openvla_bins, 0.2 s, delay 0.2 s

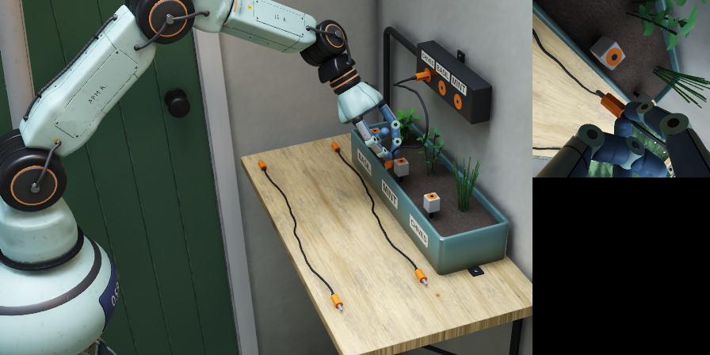R 242 -51 1551, 52 85 9, 43 -16 -89, 17, tips 0 28 100, 10 7 149, -8 6 148. Camera 985, -8 -84 -54

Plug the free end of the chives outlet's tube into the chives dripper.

143 130 100 104 118 97 4 128 128 128 128 128 128 128 128 128
